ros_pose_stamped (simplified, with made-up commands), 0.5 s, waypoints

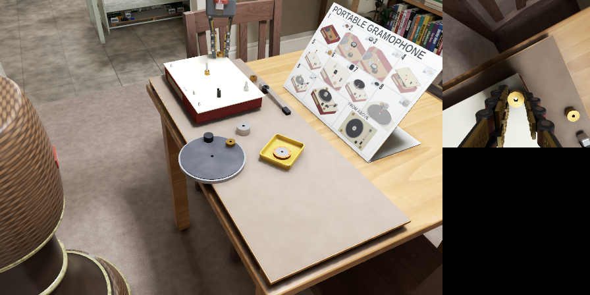R 768 270 110, -1 0 -100, 90 -43 -1, 23. Base. Camera 294 -766 658, 32 69 -65, 91 -42 0
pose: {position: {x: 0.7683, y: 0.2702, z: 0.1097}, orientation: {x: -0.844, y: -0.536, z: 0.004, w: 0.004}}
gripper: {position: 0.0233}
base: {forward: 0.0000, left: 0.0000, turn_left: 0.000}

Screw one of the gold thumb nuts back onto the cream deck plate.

pose: {position: {x: 0.7675, y: 0.2703, z: 0.1104}, orientation: {x: -0.989, y: -0.146, z: 0.002, w: 0.001}}
gripper: {position: 0.0176}
